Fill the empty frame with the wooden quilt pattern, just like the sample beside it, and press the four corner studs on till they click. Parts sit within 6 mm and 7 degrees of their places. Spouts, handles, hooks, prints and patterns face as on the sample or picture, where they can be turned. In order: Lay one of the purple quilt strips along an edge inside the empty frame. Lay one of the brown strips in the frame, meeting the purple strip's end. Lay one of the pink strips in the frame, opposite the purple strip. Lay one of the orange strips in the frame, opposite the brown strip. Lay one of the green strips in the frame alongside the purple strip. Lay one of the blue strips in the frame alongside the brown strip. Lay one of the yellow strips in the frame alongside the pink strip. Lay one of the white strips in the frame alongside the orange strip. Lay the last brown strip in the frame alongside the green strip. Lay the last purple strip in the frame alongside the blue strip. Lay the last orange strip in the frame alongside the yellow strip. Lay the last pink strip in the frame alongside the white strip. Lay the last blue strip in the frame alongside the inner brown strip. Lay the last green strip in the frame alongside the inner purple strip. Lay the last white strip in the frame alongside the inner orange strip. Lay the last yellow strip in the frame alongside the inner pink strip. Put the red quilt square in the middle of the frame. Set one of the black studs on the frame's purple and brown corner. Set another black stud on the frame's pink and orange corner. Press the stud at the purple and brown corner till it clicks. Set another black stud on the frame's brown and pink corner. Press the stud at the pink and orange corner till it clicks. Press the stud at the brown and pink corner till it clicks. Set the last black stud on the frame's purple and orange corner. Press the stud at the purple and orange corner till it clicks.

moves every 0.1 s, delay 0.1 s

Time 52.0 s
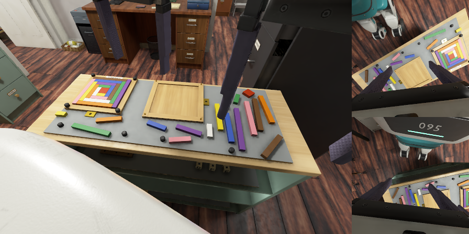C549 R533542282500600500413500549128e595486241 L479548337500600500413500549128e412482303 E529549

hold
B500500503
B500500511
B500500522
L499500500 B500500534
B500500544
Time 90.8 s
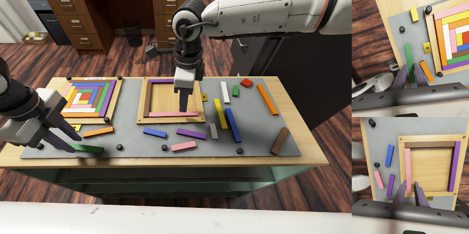C554 R511600335499600501521500598026e577515302 L424606301500600500512500599027e366539253 E502555

R541499509499518500500
R542499510500518499500
R542500509500518499500
R541500509500518500500
R541500509500518500500
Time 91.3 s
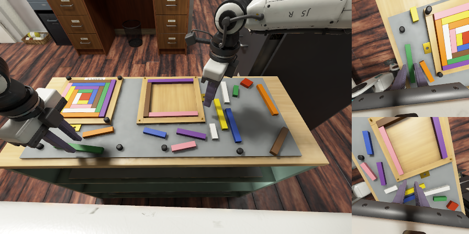C554 R533600340499600500553500585026e592514296 L424606301500600500512500599027e366539253 E502555

R542500509500518499500
R541500510500518499500
R541500510500518500500
R542500509500518500500e518499488
R542500509500518500500
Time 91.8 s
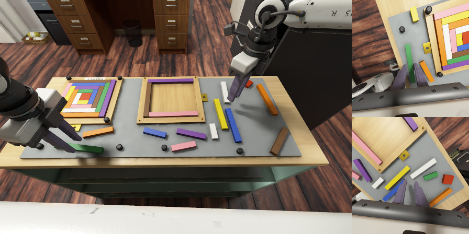C554 R556600345499600500578500562026e604514289 L424606301500600500512500599027e365539253 E502555

R541500509500518499500
R541501509500518499500
R541501509500518500500
R541502509500518500500
R537505508500518499500
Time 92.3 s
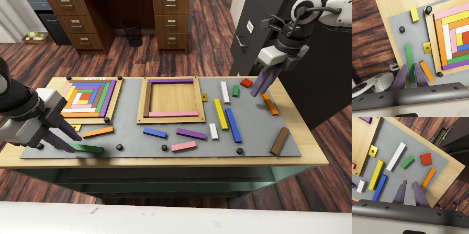C554 R579600350499600500595501532026e611516284 L424606301500600500512500599027e366539253 E502555

R531508507500517499500
R523510506500514500500
R515511504500511500500
R507507502500506499500
R502503500500502499500
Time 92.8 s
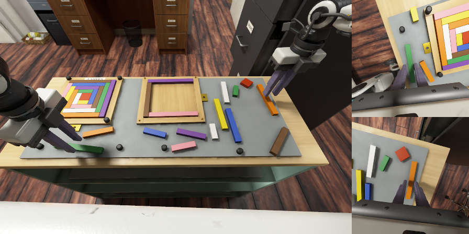C554 R590605353500600500600500509026e613520283 L424606301500600500512500599027e365539253 E502555

R500500500
hold
R500501500
R500507500
R500513500
R500513500e498501502
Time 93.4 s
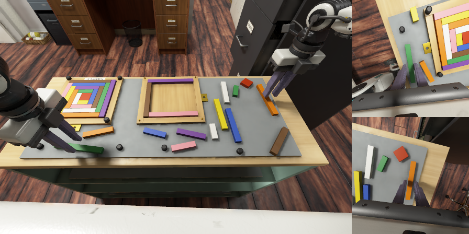C554 R590607353500600500600500508026e613521284 L424606301500600500512500599027e366539253 E502555

R500509500e498500502
R499504500
hold
hold
hold
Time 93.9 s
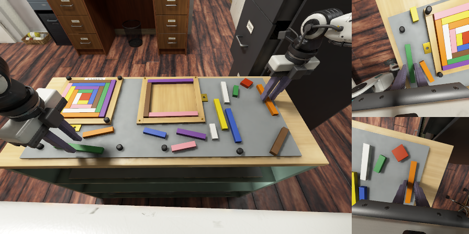C554 R590610353500600500600500509026e612521284 L424606301500600500512500599027e366539253 E502555

R500500500500501500474
hold
hold
hold
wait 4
R500490500
